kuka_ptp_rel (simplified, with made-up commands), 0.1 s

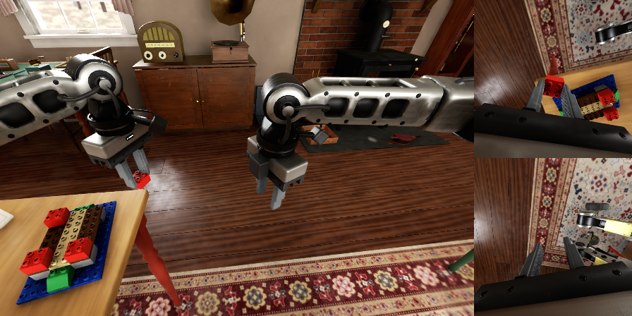R joints 96 49 -92 120 -85 90 -33, 371 -165 88, 0 1 -100, -97 -25 0, 38. L joints 89 26 -80 86 -92 99 -67, 488 100 107, 0 0 -100, -80 59 0, 30. Torso joints 298. Base. Camera 123 -24 404, 76 -22 -62, -28 -96 0

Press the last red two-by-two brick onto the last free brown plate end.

R: PTP_REL {A1 -0.05, A2 0.06, A3 -0.01, A4 -0.06, A5 -0.01, A6 -0.03, A7 -0.12}
L: PTP_REL {A1 0.00, A2 0.05, A3 0.00, A4 0.13, A5 0.03, A6 0.04, A7 0.08}
L: GRIP(0.2)
SET_base({forward -5.6, left -0.1, turn_left 3.11})
